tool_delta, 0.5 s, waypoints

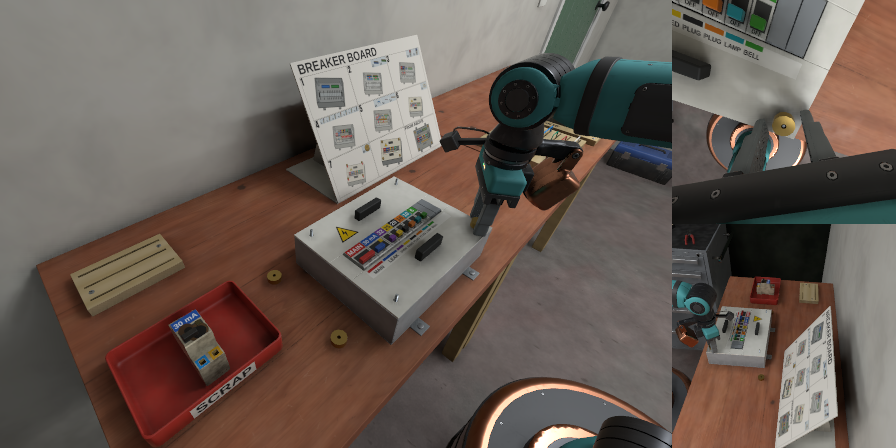R 264 375 450, 0 100 0, 20 0 98, 38. Base. Camera 460, 2 66 75, 100 -3 0

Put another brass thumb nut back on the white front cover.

R535550474500500439504 B500500500
